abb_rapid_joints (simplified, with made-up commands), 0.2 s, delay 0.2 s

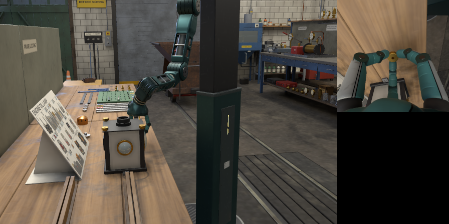R joints -104 16 74 -40 -94 -85, 56 386 56, 0 0 -100, -99 -12 0, 18, tips 0 -18 151, 15 9 151, -15 9 151. Torso joints 827. Base. Camera -1084 1362 517, 68 -70 -23, -72 -69 -1
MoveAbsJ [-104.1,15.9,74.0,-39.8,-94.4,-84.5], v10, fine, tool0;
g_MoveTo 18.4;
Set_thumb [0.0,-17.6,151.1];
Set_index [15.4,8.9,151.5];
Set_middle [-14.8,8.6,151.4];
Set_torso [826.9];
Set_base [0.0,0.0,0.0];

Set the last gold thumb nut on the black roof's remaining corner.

MoveAbsJ [-108.7,18.5,89.2,-34.0,-85.9,-123.7], v400, fine, tool0;
g_MoveTo 3.8;
Set_thumb [0.0,-3.8,144.6];
Set_index [-2.1,-1.0,141.4];
Set_middle [3.4,-2.0,140.2];
